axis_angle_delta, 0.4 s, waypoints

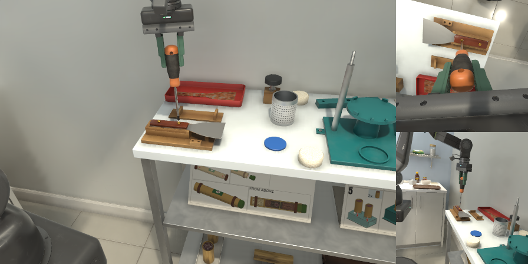R 532 -115 225, 0 0 -100, -44 90 0, 31. Base. Camera -61 -446 492, 74 34 -58, 39 -92 -5

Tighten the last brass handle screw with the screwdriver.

position: -0.1 0.2 -0.1; rotation: 0.00 0.00 1.00 52.1; gripper: 2.1
base: 0.0 0.0 0.0
